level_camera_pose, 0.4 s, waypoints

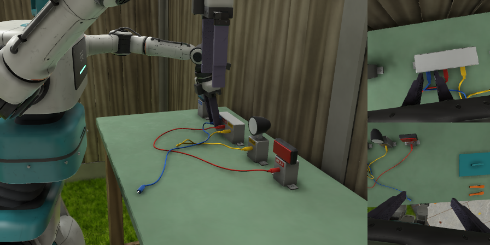R 63 169 814, 0 100 0, 11 0 -99, 128. L 121 463 1371, 23 97 8, 32 0 -95, 31. Base. Camera 1350, 0 32 95, 100 -1 0
R516542454500600500511500401128 L530616593523597508532500405031 B500500500

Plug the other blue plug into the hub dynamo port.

L526606588524597506523500403031
